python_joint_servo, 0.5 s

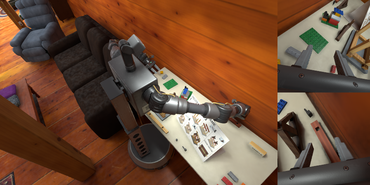R joints 68 38 -108 43 -36 41 -146, 613 -376 832, 14 57 -81, 97 -25 0, 53. L joints 26 74 -62 109 -24 17 -125, 406 313 920, 28 -77 -58, -87 -46 19, 54. Torso joints 842. Base. Camera -173 -739 2105, 19 61 -77, 85 -50 -19
right.servo_j([1.183, 0.666, -1.883, 0.753, -0.628, 0.717, -2.548])
right.gripper.move(0.053)
left.servo_j([0.445, 1.285, -1.076, 1.897, -0.423, 0.297, -2.189])
left.gripper.move(0.054)
torso.move(0.842)
base.move(0.000, 0.000, 0.000)

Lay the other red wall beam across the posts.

right.servo_j([1.147, 0.640, -1.874, 0.716, -0.593, 0.710, -2.539])
